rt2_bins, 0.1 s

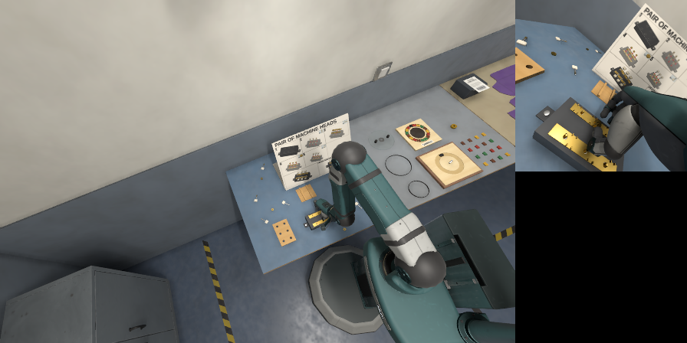R 205 -328 35, 9 2 -100, 25 -97 0, 11, tips 17 28 107, 18 66 108, 7 43 73. Base. Camera 409 46 1205, 6 -50 -87, -98 12 -13

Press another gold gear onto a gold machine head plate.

0 130 126 131 128 128 129 221 128 128 128 128 128 128 128 128 128 128 128 128
